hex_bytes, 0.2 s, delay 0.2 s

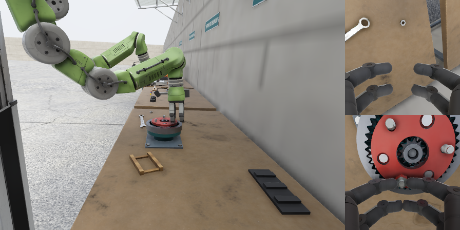R 34 258 852, 10 99 -1, 8 0 100, 12, tips 18 -14 130, 18 13 131, -18 7 128, -18 -7 128. L -99 151 1223, 34 91 25, 34 -36 87, 30, tips 18 23 131, 18 -23 131, -18 -22 131, -18 22 131. Base. Camera 346, 1 26 97, 100 -5 0

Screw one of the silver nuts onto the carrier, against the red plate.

81A7977FE89B807DA7FFF800800800800816809800800800800800800800800800800800800C34800800800800800800800800800800800800800800800
